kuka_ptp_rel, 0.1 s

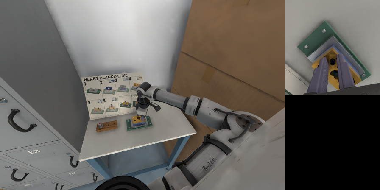R joints 95 102 -89 121 -80 84 159, 587 -226 69, 1 0 -100, -74 68 -1, 16. Torso joints 617. Base. Camera 246 -40 570, 69 -36 -63, -47 -89 0

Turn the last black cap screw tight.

PTP_REL {A1 -0.07, A2 -0.43, A3 0.26, A4 0.04, A5 -0.30, A6 0.57, A7 -9.50}
